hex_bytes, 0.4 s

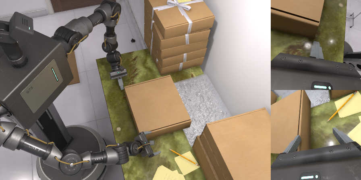R 75 1408 590, 60 67 43, 42 20 -89, 110. L -116 1462 999, 23 71 -67, -95 0 -32, 0. Camera 1491, -2 83 56, 100 2 0

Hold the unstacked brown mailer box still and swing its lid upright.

7FF8027FF7FF8008010008248068827FF800801FF0
